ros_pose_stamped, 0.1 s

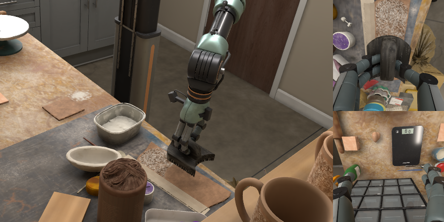R 657 -236 303, 0 0 -100, 0 100 0, 126, tips 0 -75 146, 12 74 147, -12 74 147. L 309 698 121, 0 0 -100, -99 -12 0, 19, tips 0 17 144, 12 -19 146, -12 -19 146. Camera 1003 1204 786, -63 -54 -56, -71 69 14
right_pose: {position: {x: 0.6567, y: -0.2360, z: 0.3028}, orientation: {x: 0.000, y: -1.000, z: 0.002, w: 0.001}}
right_gripper: {position: 0.1261}
right_thumb: {thumb_x: 0.0000, thumb_y: -0.0749, thumb_z: 0.1456}
right_index: {index_x: 0.0115, index_y: 0.0736, index_z: 0.1467}
right_middle: {middle_x: -0.0115, middle_y: 0.0736, middle_z: 0.1467}
left_pose: {position: {x: 0.3092, y: 0.6980, z: 0.1210}, orientation: {x: -0.750, y: 0.661, z: -0.001, w: 0.001}}
left_gripper: {position: 0.0191}
left_thumb: {thumb_x: 0.0000, thumb_y: 0.0172, thumb_z: 0.1443}
left_index: {index_x: 0.0115, index_y: -0.0190, index_z: 0.1459}
left_middle: {middle_x: -0.0115, middle_y: -0.0191, middle_z: 0.1460}

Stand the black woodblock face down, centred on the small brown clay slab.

right_pose: {position: {x: 0.6565, y: -0.2366, z: 0.3026}, orientation: {x: 0.000, y: -1.000, z: 0.001, w: 0.001}}
left_pose: {position: {x: 0.3167, y: 0.6590, z: 0.1339}, orientation: {x: -0.750, y: 0.662, z: -0.001, w: 0.000}}
left_gripper: {position: 0.0044}
left_thumb: {thumb_x: 0.0000, thumb_y: -0.0142, thumb_z: 0.1267}
left_index: {index_x: 0.0115, index_y: 0.0055, index_z: 0.1351}
left_middle: {middle_x: -0.0115, middle_y: 0.0060, middle_z: 0.1350}
